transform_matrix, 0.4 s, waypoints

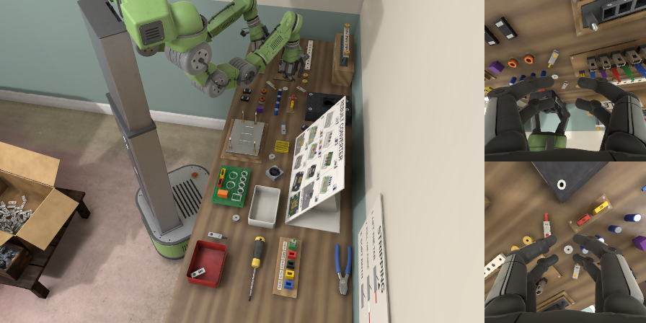R 613 -92 945, 7 -15 -99, -97 -24 -3, 23, tips 18 -20 147, 18 20 147, -18 20 147, -18 -20 146. L 567 64 982, 24 -39 -89, 85 53 0, 32, tips 18 24 131, 18 -23 131, -18 -24 131, -18 24 130. Base. Camera -272 -1143 1990, 32 54 -78, 86 -50 0
right matrix: 0.233 -0.970 0.070 0.613 -0.960 -0.241 -0.145 -0.092 0.158 -0.033 -0.987 0.945; gripper: 0.023; thumb: 0.018 -0.020 0.147; index: 0.018 0.020 0.147; middle: -0.018 0.020 0.147; ring: -0.018 -0.020 0.146
left matrix: -0.466 0.851 0.241 0.567 0.756 0.525 -0.390 0.064 -0.459 0.000 -0.889 0.982; gripper: 0.032; thumb: 0.018 0.024 0.131; index: 0.018 -0.023 0.131; middle: -0.018 -0.024 0.131; ring: -0.018 0.024 0.130
base: 0.000 0.000 0.000

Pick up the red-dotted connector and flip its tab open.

right matrix: 0.238 -0.971 -0.001 0.667 -0.971 -0.238 -0.004 -0.096 0.003 0.002 -1.000 0.904
left matrix: -0.466 0.852 0.240 0.568 0.756 0.524 -0.391 0.064 -0.459 -0.001 -0.889 0.982; index: 0.018 -0.024 0.131; ring: -0.018 0.023 0.130
